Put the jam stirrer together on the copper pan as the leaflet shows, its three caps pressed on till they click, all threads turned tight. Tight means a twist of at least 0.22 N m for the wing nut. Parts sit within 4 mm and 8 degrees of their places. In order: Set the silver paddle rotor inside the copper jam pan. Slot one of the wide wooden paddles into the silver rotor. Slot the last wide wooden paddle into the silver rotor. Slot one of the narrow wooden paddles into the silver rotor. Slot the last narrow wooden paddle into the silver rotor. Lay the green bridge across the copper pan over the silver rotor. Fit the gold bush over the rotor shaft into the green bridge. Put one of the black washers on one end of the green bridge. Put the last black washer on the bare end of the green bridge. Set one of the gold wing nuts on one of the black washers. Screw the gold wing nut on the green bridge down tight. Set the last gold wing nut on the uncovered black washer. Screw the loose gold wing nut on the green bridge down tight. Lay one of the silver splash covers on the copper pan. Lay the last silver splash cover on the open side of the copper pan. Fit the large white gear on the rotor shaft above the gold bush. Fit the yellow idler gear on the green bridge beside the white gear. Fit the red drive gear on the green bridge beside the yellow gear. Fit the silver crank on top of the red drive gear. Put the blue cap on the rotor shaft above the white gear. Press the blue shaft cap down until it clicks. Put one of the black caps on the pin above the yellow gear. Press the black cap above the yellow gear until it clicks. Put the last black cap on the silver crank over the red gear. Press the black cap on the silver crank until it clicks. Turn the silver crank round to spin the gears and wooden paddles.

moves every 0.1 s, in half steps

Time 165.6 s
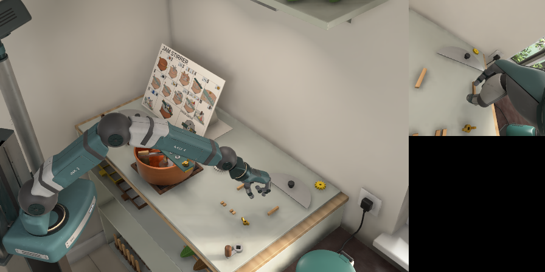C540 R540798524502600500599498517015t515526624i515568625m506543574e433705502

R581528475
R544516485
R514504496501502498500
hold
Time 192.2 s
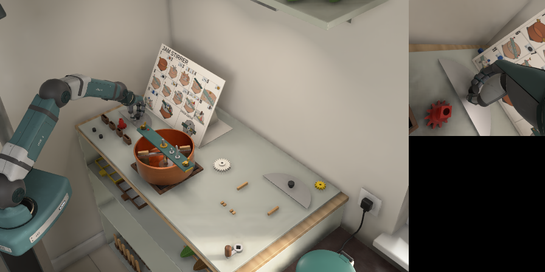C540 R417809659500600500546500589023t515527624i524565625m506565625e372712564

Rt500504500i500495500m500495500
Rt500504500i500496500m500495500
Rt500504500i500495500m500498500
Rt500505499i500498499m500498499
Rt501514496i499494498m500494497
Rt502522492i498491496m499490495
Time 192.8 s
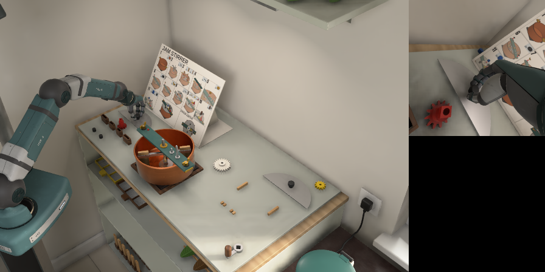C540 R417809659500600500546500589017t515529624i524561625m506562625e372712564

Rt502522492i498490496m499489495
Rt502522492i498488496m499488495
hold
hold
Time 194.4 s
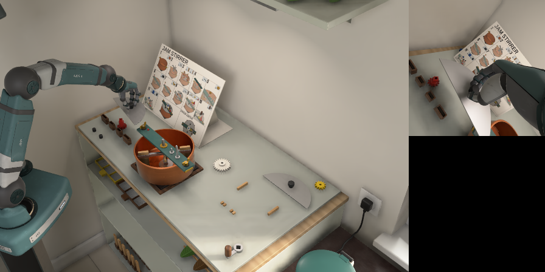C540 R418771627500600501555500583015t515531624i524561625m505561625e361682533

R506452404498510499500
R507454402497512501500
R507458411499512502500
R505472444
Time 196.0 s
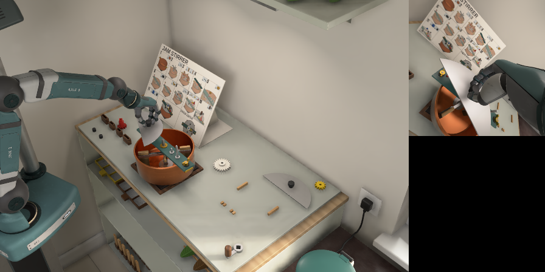C540 R444760581500600500577500564015t515531624i524561625m505561625e361674508

B518499425
B517499429
B515499437
B512499448
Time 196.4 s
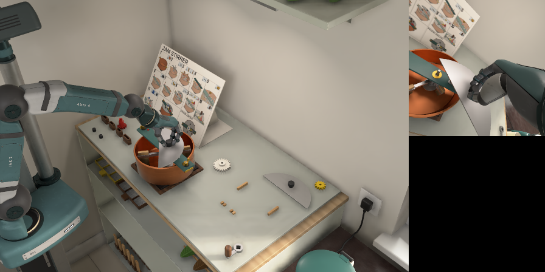C540 R463761552499600500588501547015t515531624i524561625m505561625e367674497

B509499463
B505500479
R499498502 B504500496
R498498504 B511500511
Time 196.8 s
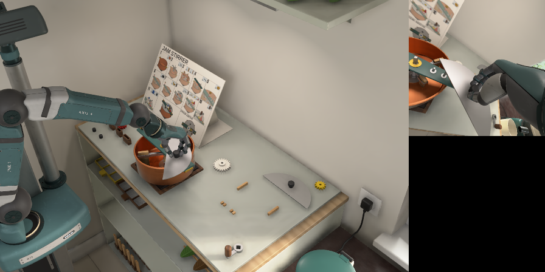C540 R468761541499600500592500540015t515531624i524561625m505561625e369674493

B524500527
R502498496 B538501542
B549502556
R499498502 B558503565
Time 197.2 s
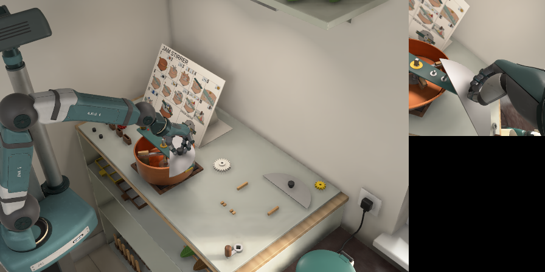C540 R472760545500600500587500550015t515531624i524561625m505561625e378674487

B564504571
B567504573
B566504573
Rt501522492i498488496 B562504568
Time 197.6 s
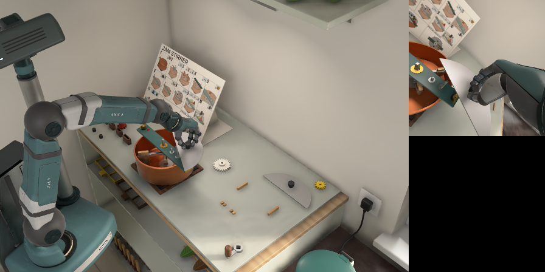C540 R479760553499600500575500566015t515531624i524561625m505561625e399674477

B556504562
B547503550
B535502537
B521501521
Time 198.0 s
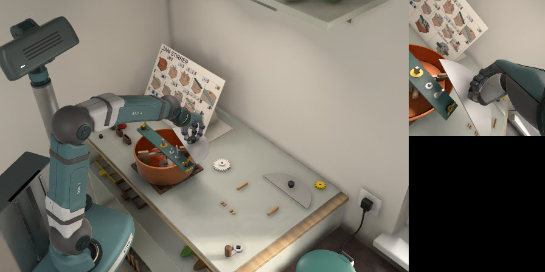C540 R483761560499600500564501577014t515531624i524560625m505561625e415674472

B508501510
R498498499 B502501510
B502501522
B504501538
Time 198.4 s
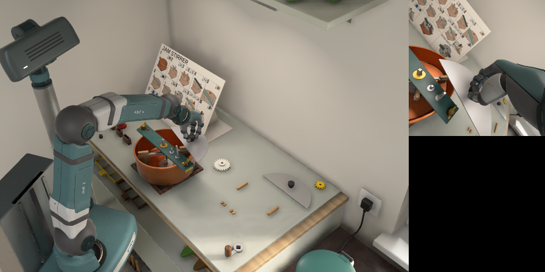C540 R480760563500600500561500579014t515531624i524560625m505561625e417674473

R500498500 B506501552
B507501563
B508501571
R500498500 B508501575
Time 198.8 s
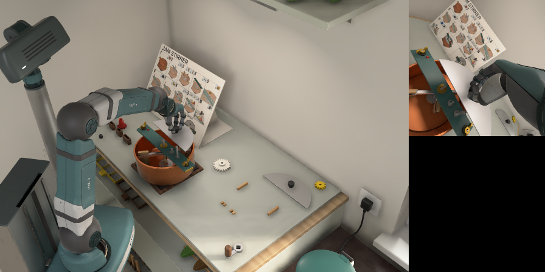C540 R464760576500600500546500589014t515531624i524560625m505561625e417674476

B509501577
B509501577
B508501573
B507501566
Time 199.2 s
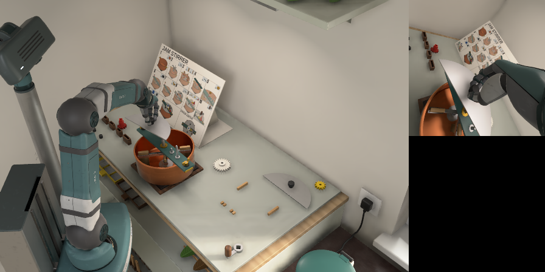C540 R441761589500600500526500597014t515531624i524560625m505561625e416674481

B506501556
B505501544
R501498498 B503501530
R501498498 B501501515
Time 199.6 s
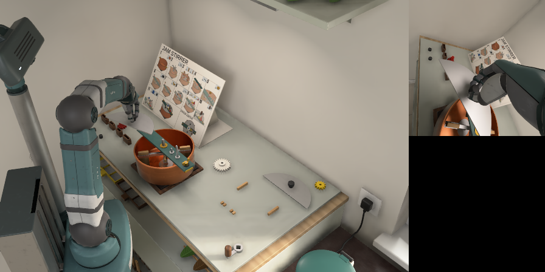C540 R425761594500600500513500599014t515531624i524560625m505561625e415674484

R503498499
hold
R501498498
hold
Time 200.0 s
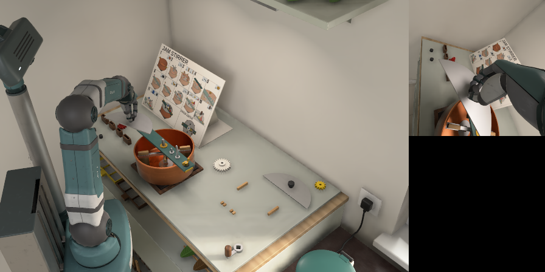C540 R424761594500600500512500599014t515531624i524560625m505561625e415674484

hold
hold
R547506498500510500500 B500500500
R595516496500520500500
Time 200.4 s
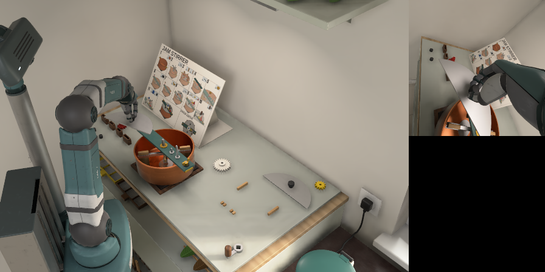C540 R427761594500600500514500599014t515531624i524560625m505561625e415674484

R620522496500524500500
R620524496500524500500
R618530495500524500500
R619540493501522498500
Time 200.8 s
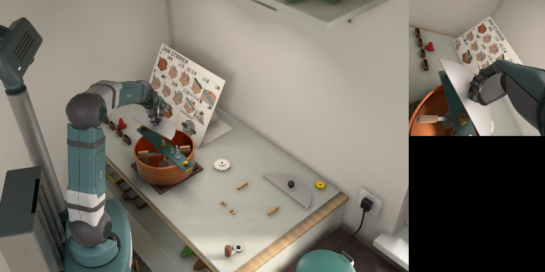C540 R450766593499600499531501595014t515531624i524560625m505561625e421676489

R615552493501520498500
R603556494501518498500
R566538494500512500500
R530514495
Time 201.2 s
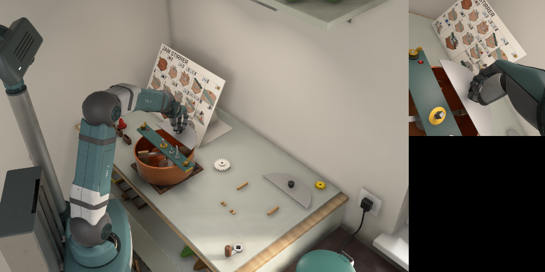C540 R469777593499600499543501590014t515531624i524560625m505561625e428680496

hold
hold
hold
Rt502522492i497487495m501489495
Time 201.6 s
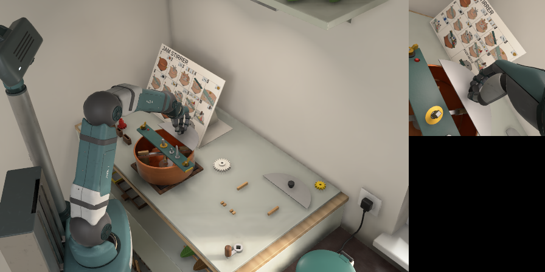C540 R470777592500600500543500590014t515531624i524560625m505561625e428680496

R496508495502500501500
R489524492504502500500
R482528488
R477518483502500501500
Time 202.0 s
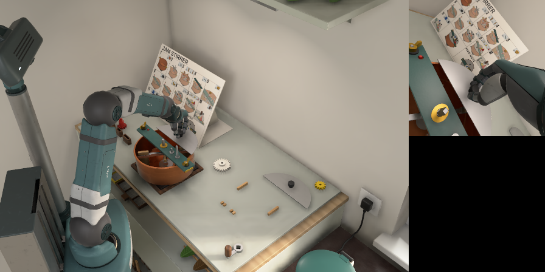C540 R468781591500600502543499590015t515531624i523560625m507562625e428680496

R481508485502500501500
R490506493
R498506499
hold
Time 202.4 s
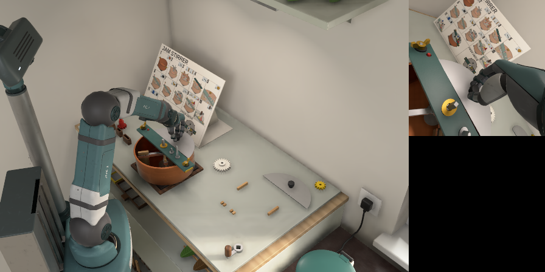C540 R466783590499600502544498590015t515531624i523560625m507562625e427680495

hold
hold
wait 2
R498500499t501512497i499494498m500495498
Rt500499500i500499500m500499500
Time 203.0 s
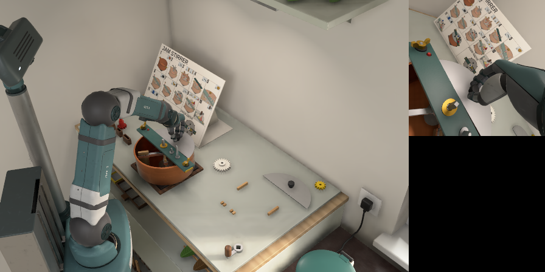C540 R466783590499600502544498590016t515530624i524560625m507562625e427680495

Rt500498500i500502500m500502500
Rt500496500i500504500m500504500
Rt500491500i500511500m500510500
Rt500491500i500512500m500510500
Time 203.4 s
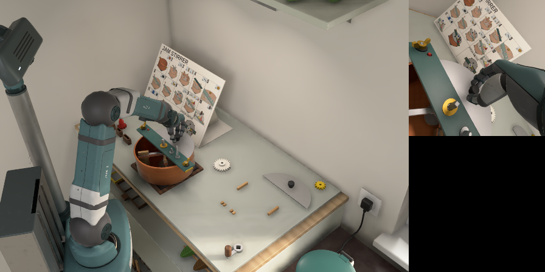C540 R466783589499600502543498590029t515524624i524567625m507569625e427680495

Rt500495500i500508500m499506500
Ri500502500
hold
hold
R516492495502506501500
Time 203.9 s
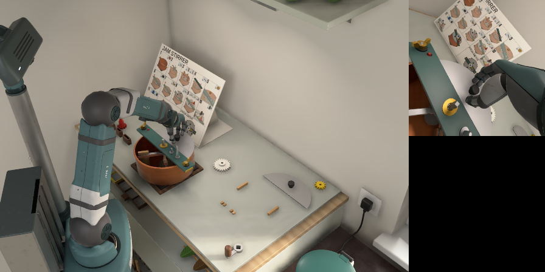C540 R466783589499600502544498590036t515521624i524572625m506573625e427680495

R543480482503516504500
R572478470504526505500
R593490461507532508500
R604506458507536508500
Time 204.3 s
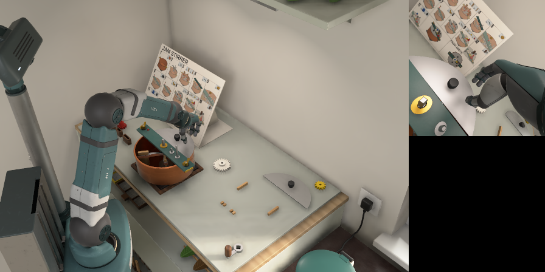C540 R480780584495600507560497580036t515521624i524572625m506573625e430679492

R608514455510538507500
R608518453510538507500
R611520453510538507500
R612524451510536507500
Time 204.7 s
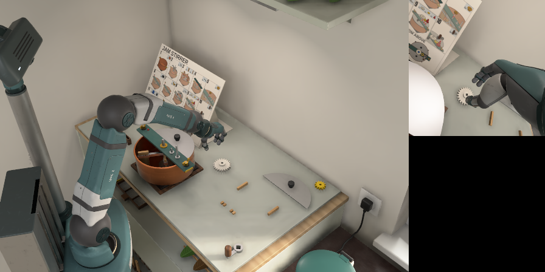C540 R502784575492599515579497561036t515521624i524572625m506573625e437681493

R612524451511536506500
R612524451512536504500
R610526450511534506500
R610526450511534506500
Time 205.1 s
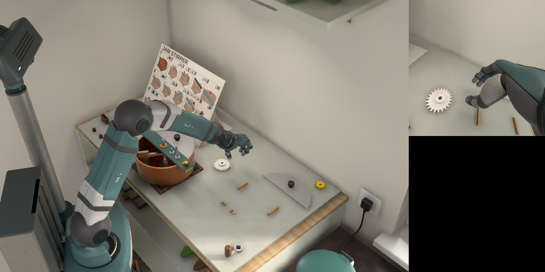C540 R524789567493597524592497539036t515521624i524572625m506573625e448686493

R609524452512534504500
R609524452512532502500
R609524452512532504500
R609524452512532504500
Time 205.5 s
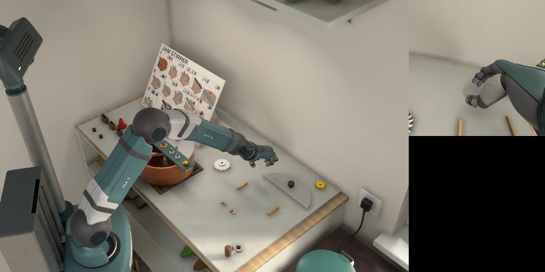C540 R546793558496594533599498517036t515521624i524572625m506573625e459693493

R609524452512530502500
R608524451512530502500
R608526451512530502500
R584520461511522501500
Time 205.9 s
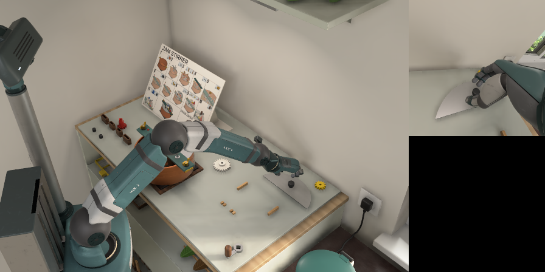C540 R567798549501591542600500496036t515521624i524572625m506573625e471703492

R543510478505512498500
hold
R501498498
R501500498500500500500
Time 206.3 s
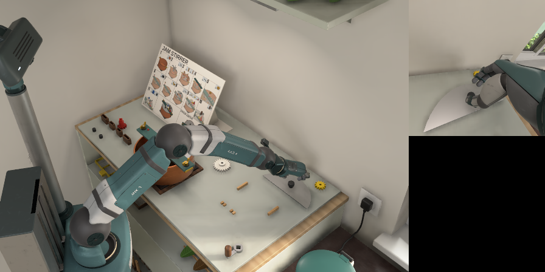C540 R571799548503590543600500493036t515521624i524572625m506573625e473705491

hold
R500512500t500499500i500502500m500502500
R499534502
R502548501i500502500
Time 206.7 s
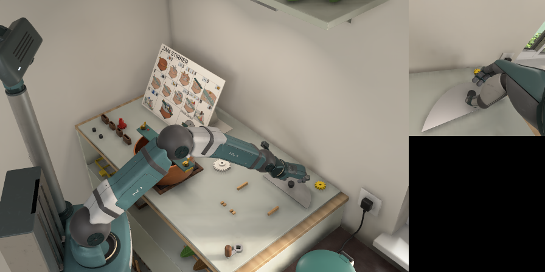C540 R571803548503590543600500493038t515520624i524573625m506574625e474707492

R500542500
R500526500
R498512499
hold
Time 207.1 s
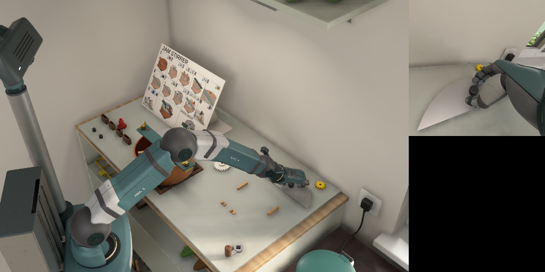C540 R571808548503590543600500493039t515520624i524574625m506574625e476710493

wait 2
Rt501505500i500495500m500495500
hold
Rt500505500i500495500m500495500
Rt500504500i500495500m500495500
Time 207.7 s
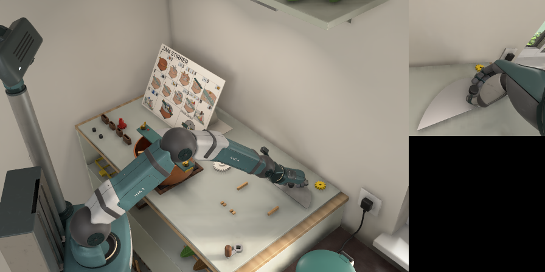C540 R571808548503590543600500493030t515525624i524569625m506570625e476710493

Rt500504500i500495500m500495500
Rt500504500i500495500m500495500
Rt500504500i500495500m500495500
Rt500504500i500495500m500495500
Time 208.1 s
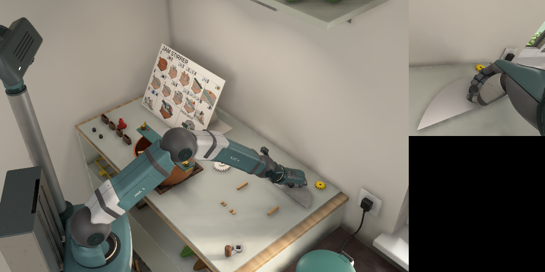C540 R571808548503590543600500493020t515529624i524564626m506564626e476710493

Rt500499500i500495500m500494500
Rt500499500i500494500m500500499
Rt500504499i500498499m500498499
Rt501511498i499498499m500497498
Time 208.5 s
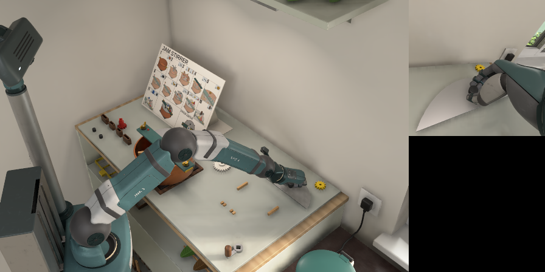C540 R571808548503590543600500493018t515528625i524559626m506562625e476710493

R500500500t501514496i499498498m500495498
Rt501510498
R498500508496494500500
R494498520486482501500t500509498
R489498530478474499500
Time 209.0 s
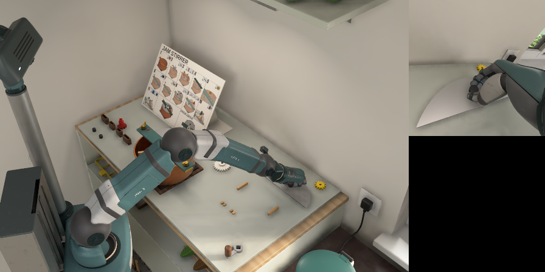C540 R570808548502591541600500496016t516530624i524561625m506562625e476711493

R487498534476470499500
R488498532477468497500
R488498532477468497500t500510497i499495499m500494498
R488500532478468495500t500512497
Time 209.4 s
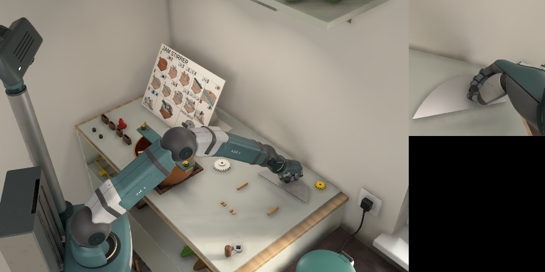C540 R567808555495597523598500520016t516530624i524560625m506562625e476713497

R487500529480468494500m500493498
R488500527480468494500
R489500526481468492500i499495498m500493497
R490500524481468490500t498511496
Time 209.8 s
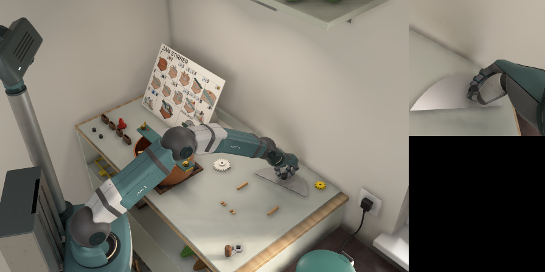C540 R565808559496600508591500542015t517531624i524560625m506562626e476715500

R488500523481468490500
R489500521481468490500
R488500518482468488500
R490500515484468487500
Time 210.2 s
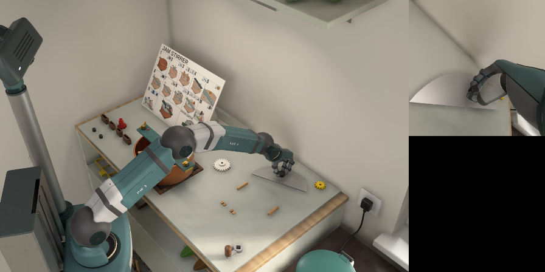C540 R564808563504600495579500562015t517531624i523559625m506562625e475716502

R490502515485468485500
R491502513484468483500
R490502510484468483500t497511497i500497499
R492502507484470483500
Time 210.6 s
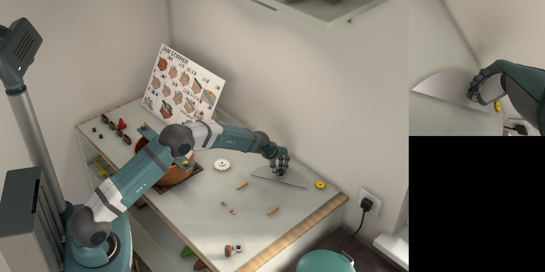C540 R562808565518597486563500578014t517531624i523559624m506562625e473715503

R493502505485470481500
R493502505486470479500
R494502503487472477500
R495502502491478482500
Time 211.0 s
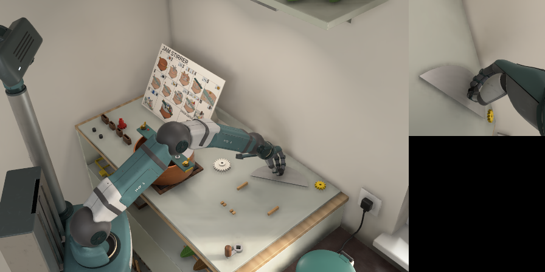C540 R562808566535592482545500589014t517532624i524558624m506562626e472713504

Rt496510497i500498500m500491496
R500500500499496497500
R500500500t496508498i500500501m499492497
R500500500500500500500t496506499i500501501
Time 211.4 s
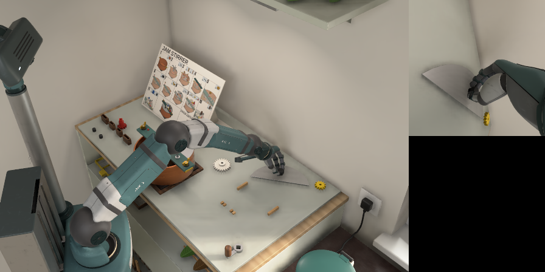C540 R561808566540590482541500591013t516532624i524558625m507563626e471713504

Rt498503499i500501500m500496498
Rt501500500i500500499m501500500
Rt501498500i500502500m501502500
Rt501496500i500504500m500504500
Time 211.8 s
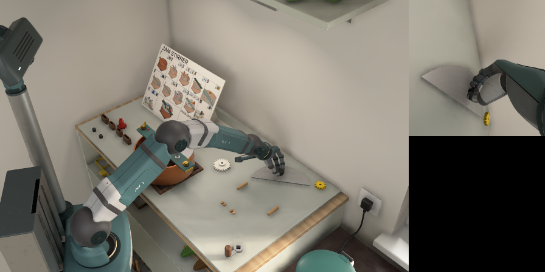C540 R561808566540590482541500591017t516530624i524559625m507564626e471713504

Rt500490500i500513501m500511500
Rt500490500m500510499
Rt499494500i500510500m500506499
hold
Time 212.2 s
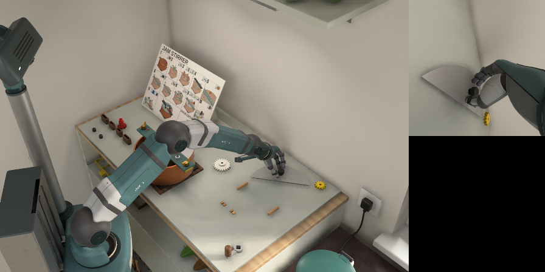C540 R561808566540590482541500591037t516521624i524572625m507574625e471713504

Ri500502500
hold
R503500499503508506500
R507498499510522519500
R510498498515534526500
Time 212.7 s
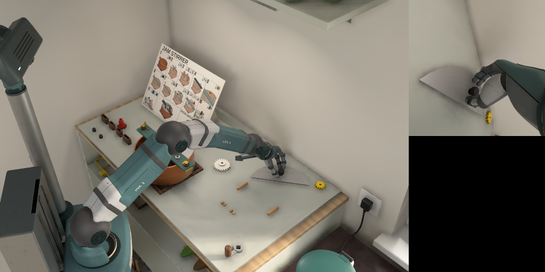C540 R562808566533593482547500588037t515521624i524573625m507574625e472714504

R508498498519540528500
R507496499520540526500
R505496498521540525500
R506498497523542521500
